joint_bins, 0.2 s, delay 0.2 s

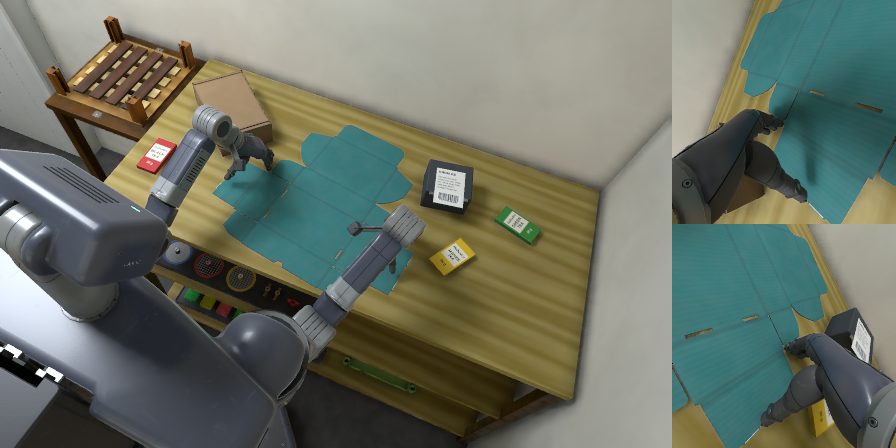R joints 1 34 17 87 2 -96 -42, 539 -288 25, -13 -19 -97, 91 36 -20, 96, tips 15 -12 123, 21 106 124, 4 107 125, -13 107 122, -28 104 102. L joints 2 40 -8 76 12 -90 -28, 585 150 25, -9 21 -97, -81 55 19, 96, tips 15 12 123, 21 -106 124, 4 -108 125, -13 -107 122, -28 -104 102. Torso joints 544. Base. Camera -66 -346 1053, 50 18 -85, 43 -90 7

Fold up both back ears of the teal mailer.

127 123 127 135 130 126 125 255 128 128 128 128 128 128 128 128 128 128 128 128 128 128 128 130 117 128 146 124 120 133 255 128 128 128 128 128 128 128 128 128 128 128 128 128 128 128 128 128 128 128
